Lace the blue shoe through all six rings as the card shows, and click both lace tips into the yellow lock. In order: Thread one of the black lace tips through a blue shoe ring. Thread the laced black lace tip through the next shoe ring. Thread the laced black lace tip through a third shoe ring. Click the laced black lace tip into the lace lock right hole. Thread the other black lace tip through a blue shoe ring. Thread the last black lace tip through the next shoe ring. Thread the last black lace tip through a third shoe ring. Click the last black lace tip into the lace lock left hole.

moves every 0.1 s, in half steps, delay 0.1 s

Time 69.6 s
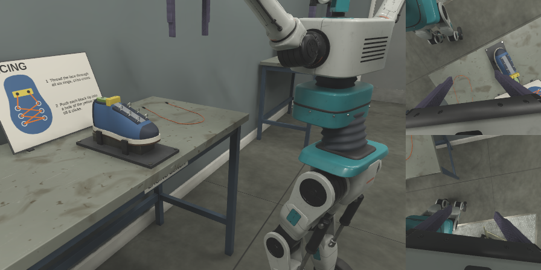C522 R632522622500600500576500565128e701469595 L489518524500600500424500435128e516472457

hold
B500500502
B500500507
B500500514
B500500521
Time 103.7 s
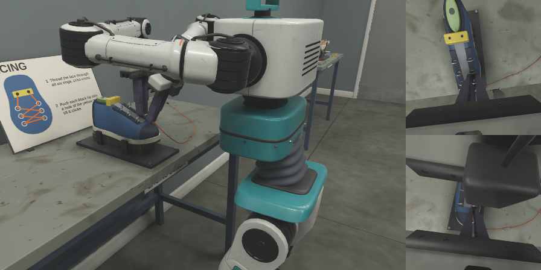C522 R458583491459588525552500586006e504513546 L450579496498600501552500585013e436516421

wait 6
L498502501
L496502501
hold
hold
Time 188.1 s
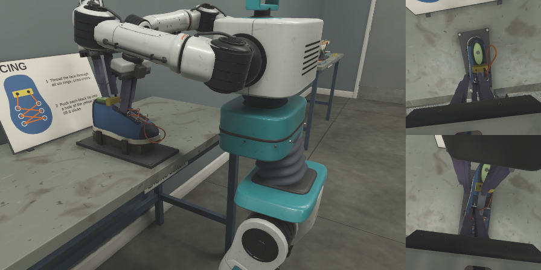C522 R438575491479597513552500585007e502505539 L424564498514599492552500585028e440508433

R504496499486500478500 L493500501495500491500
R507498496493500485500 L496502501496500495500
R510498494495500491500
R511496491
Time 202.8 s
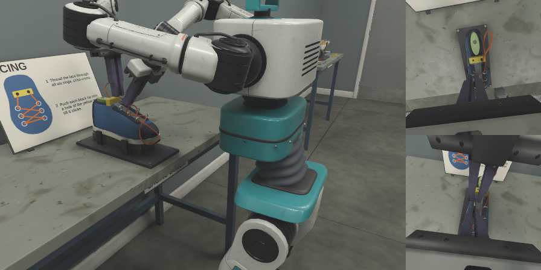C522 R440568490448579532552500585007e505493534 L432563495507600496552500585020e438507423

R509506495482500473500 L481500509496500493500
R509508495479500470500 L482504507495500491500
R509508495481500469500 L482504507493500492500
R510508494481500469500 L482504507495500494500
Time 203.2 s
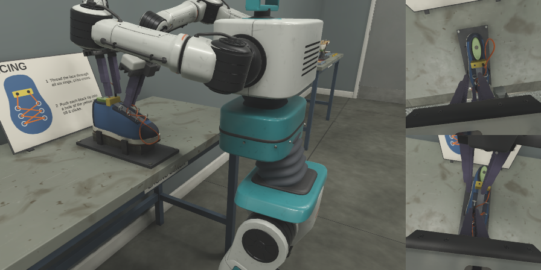C522 R442569488466592521552500585007e505497538 L428563497513599493552500585028e439508429

R510508494481500469500 L482504507496500493500
R509506492481500472500 L484504506496500493500
R505508496485500476500 L487502506496500495500
R500508500489500481500 L491502502497500497500
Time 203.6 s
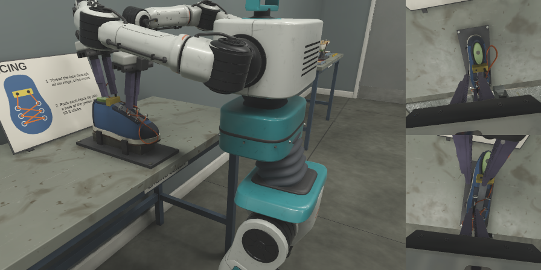C522 R444571487488599507552500585007e503503539 L424564498518598489552499585028e441509437

R493508504494500490500 L496500501499500498500
R487506506
R490504506
R495502504500500500500
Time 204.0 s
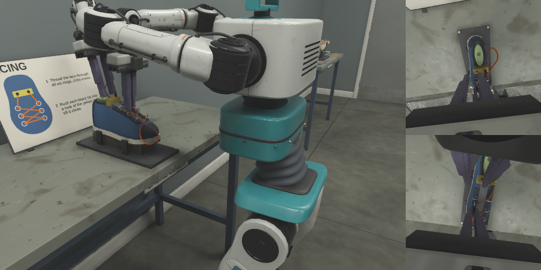C522 R442572488495600503552500585007e501506537 L423564498520597488552500585028e443509440

L500500500
hold
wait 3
R494500502501500502500
R491500505504500505500
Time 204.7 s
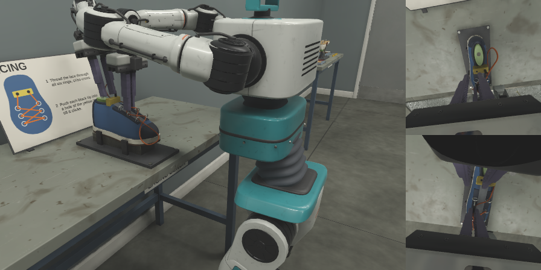C522 R442573488495600503552500585007e501506537 L423564499519597488552500585028e443509440

R488502508
R488504508
R490504506501500504500 L502500499501500502500
R491504505505500509500 L503500500503500503500
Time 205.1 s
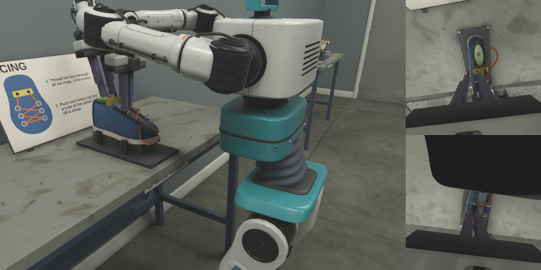C522 R439573490493600505552500585007e501506536 L423564498519597488552500585028e443509440

R494504505509500516500 L504498499504500507500e493488480
R497506503514500522500 L507498496505500509485
R498506501518500527500 L515502495509500513500
R497504500516500528500 L516508494513500518500
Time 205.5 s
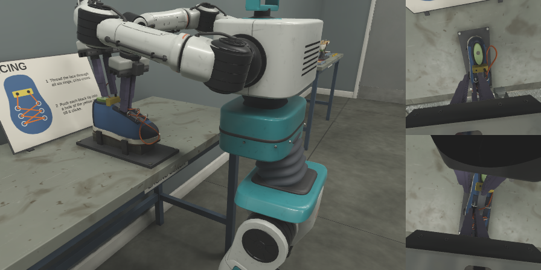C522 R438574491479597513552500585007e502504538 L425564498513599492552500585026e441508435

R497504503515500527500 L518514493513500521500
R495502504517500525500 L519518494511500519500
R494502502518500527500 L517522496512500516500
R493502504517500525500 L512522495510500512500
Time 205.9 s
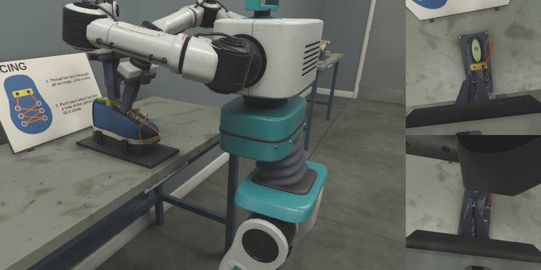C522 R437575491459588525552500585007e503500538 L429567497498600501552500585013e438507423

R496502501509500516500 L506524498505500506500
L500522500
L498518501
L500512500
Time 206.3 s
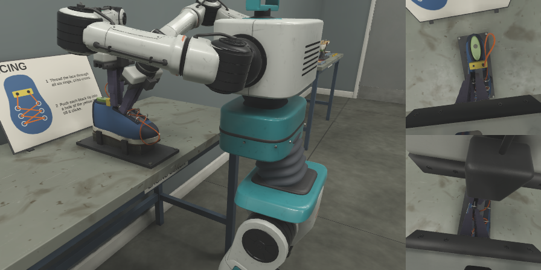C522 R437575491451582529552501585007e503498536 L430572497494600504552500585013e437509419

hold
hold
L500500500500500500487
hold
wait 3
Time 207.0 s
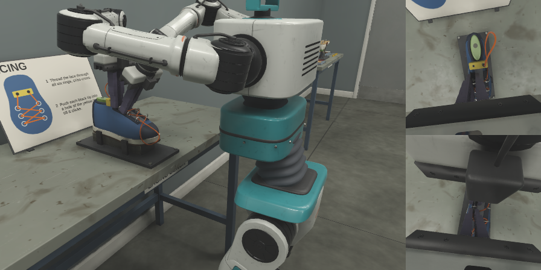C522 R437575491451582529552501585007e503498536 L430573496494600504552500585013e437510419

L500500503
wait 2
R497502500500500500510
R498502501501500502505
hold
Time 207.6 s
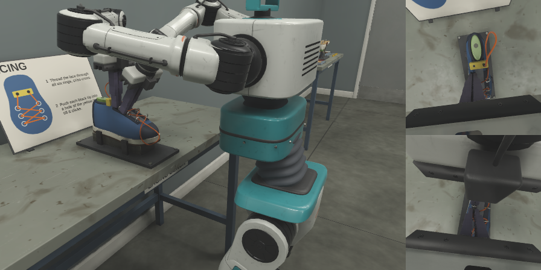C522 R437575492451582529552500585007e503498536 L430573496494600504552500585002e437510419

R498502504 L500500500
hold
hold
R504494499 L500500500501500504500
